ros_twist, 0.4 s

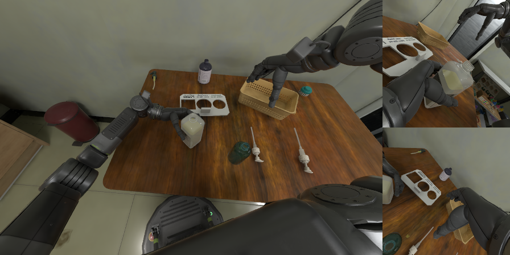R 380 -341 240, 0 0 -100, 100 0 0, 96, tips 15 -12 123, 21 106 124, 4 106 125, -13 107 122, -28 104 102. L 390 -127 84, -89 -38 -26, -39 92 0, 88, tips 15 3 125, 21 -99 126, 4 -100 125, -12 -101 122, -28 -100 105. Base. Head -17 48. Camera 145 -26 503, 51 -20 -84, -30 -95 5

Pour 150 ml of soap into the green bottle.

right_twist: {linear: {x: 0.000, y: 0.000, z: 0.000}, angular: {x: 0.00, y: 0.00, z: 0.00}}
right_gripper: {position: 0.096}
right_thumb: {thumb_x: 0.000, thumb_y: 0.000, thumb_z: 0.000}
right_index: {index_x: 0.000, index_y: 0.000, index_z: 0.000}
right_middle: {middle_x: 0.000, middle_y: 0.000, middle_z: 0.000}
right_ring: {ring_x: 0.000, ring_y: 0.000, ring_z: 0.000}
right_little: {little_x: 0.000, little_y: 0.000, little_z: 0.000}
left_twist: {linear: {x: -0.011, y: -0.004, z: -0.004}, angular: {x: 0.00, y: 0.00, z: 0.00}}
left_gripper: {position: 0.091}
left_thumb: {thumb_x: 0.000, thumb_y: 0.000, thumb_z: 0.000}
left_index: {index_x: 0.000, index_y: 0.000, index_z: 0.000}
left_middle: {middle_x: 0.000, middle_y: 0.000, middle_z: 0.000}
left_ring: {ring_x: 0.000, ring_y: 0.000, ring_z: 0.000}
left_little: {little_x: 0.000, little_y: 0.000, little_z: 0.000}
cmd_vel: {linear: {x: 0.000, y: 0.000}, angular: {z: 0.000}}
head: {pan: 0.00, tilt: 0.00}
